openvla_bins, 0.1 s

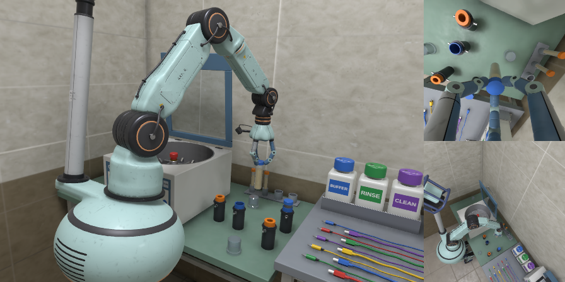R 188 78 1186, -3 97 26, 68 -17 71, 28, tips 0 -20 146, 20 12 146, -20 12 146. Base. Camera 1296, 4 -97 -24

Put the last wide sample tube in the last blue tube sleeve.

115 132 111 128 128 128 25 128 128 128 128 128 128 128 128 128 128 128 128
